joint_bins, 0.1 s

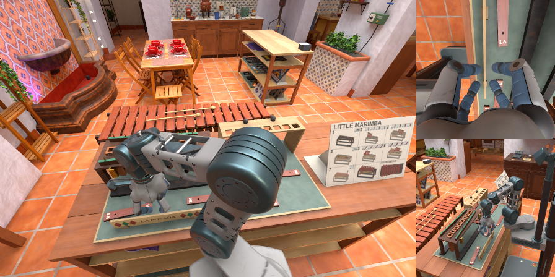R joints -38 -15 -16 134 -1 62 99, 328 293 156, 0 1 -100, 71 -71 -1, 32, tips 0 -26 157, 31 0 158, 0 25 157, -31 0 157. Torso joints 586. Base. Head -8 43. Camera 22 152 724, 73 -10 -68, -14 -99 0

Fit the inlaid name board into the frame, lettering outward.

128 128 133 133 128 117 128 33 128 122 131 133 128 131 128 137 132 123 128 131 128 128 128 128 128 128
